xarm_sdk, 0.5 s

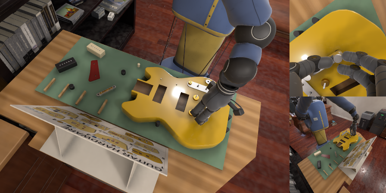R 731 288 79, 0 0 -100, 92 -40 0, 12, tips 0 -21 159, 15 18 161, -15 10 160. Base. Camera 1154 244 716, -47 -24 -85, -56 82 8
arm.set_servo_cartesian([730.8, 288.5, 79.0, -180.0, -0.2, 66.4])
arm.set_gripper_position(70)
arm.move_thumb(0.0, -21.3, 159.0)
arm.move_index(15.2, 17.6, 160.6)
arm.move_middle(-15.2, 9.7, 160.3)
base.move(0.0, 0.0, 0.0)

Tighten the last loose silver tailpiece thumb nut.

arm.set_servo_cartesian([726.0, 293.7, 78.5, -179.9, -0.2, 11.5])
arm.set_gripper_position(0)
arm.move_thumb(0.0, -11.8, 154.9)
arm.move_index(15.2, 10.5, 157.5)
arm.move_middle(-15.2, 5.2, 157.0)
